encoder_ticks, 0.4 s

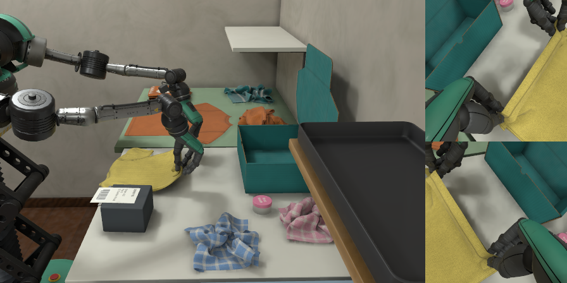R joints 78 18 -74 50 77 -66 6, 631 -83 877, -31 0 -95, 85 44 -28, 0, tips 14 37 125, 22 52 126, 3 52 126, -12 47 122, -28 49 110. L joints 73 23 -65 55 71 -69 3, 629 129 876, -31 -1 -95, -86 43 27, 0, tips 14 -41 125, 22 -52 126, 5 -51 126, -12 -47 122, -28 -49 109. Torso joints 276. Base. Camera 704 -1148 1418, 2 92 -40, 100 -2 0
2932,2252,1204,2619,2919,1302,2112,0,14,37,125,22,52,126,3,52,126,-12,47,122,-28,49,110,2873,2312,1312,2669,2853,1265,2080,0,14,-41,125,22,-52,126,5,-51,126,-12,-47,122,-28,-49,109,276,0,0,2048

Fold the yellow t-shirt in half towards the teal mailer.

2911,2317,1199,2748,2898,1295,2180,0,20,79,102,18,26,113,5,38,119,-12,47,122,-28,49,110,2843,2372,1314,2788,2842,1254,2137,0,20,-80,102,19,-27,114,5,-40,119,-12,-47,122,-28,-49,109,276,22,0,2048
